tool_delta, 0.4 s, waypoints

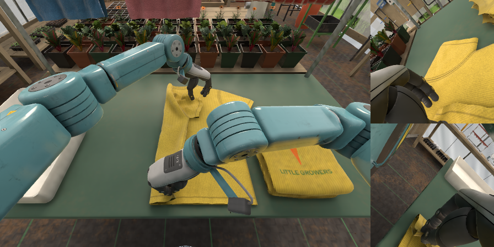R -33 375 117, 1 100 0, -100 1 -1, 0, tips 15 42 125, 21 50 126, 2 47 125. L 50 392 470, -1 100 0, -87 -1 -49, 35, tips 15 -22 124, 21 -72 125, 4 -72 125. Base. Head 0 50. Camera 435, 0 77 64, 100 0 0

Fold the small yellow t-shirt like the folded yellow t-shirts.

Rt505535483i497477488m503490494 L501496523500500503499t501499500i500500500m500501500 B500500500 E500500
